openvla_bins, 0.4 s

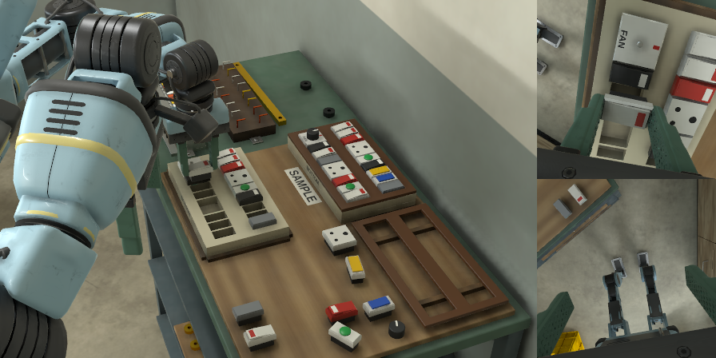R -147 36 907, 2 79 61, -7 61 -79, 110. L -128 -26 1431, 1 80 60, 94 -22 27, 44. Base. Camera 934, -2 -80 -60

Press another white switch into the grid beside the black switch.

128 128 128 128 128 128 255 128 130 130 128 128 128 78 128 128 128
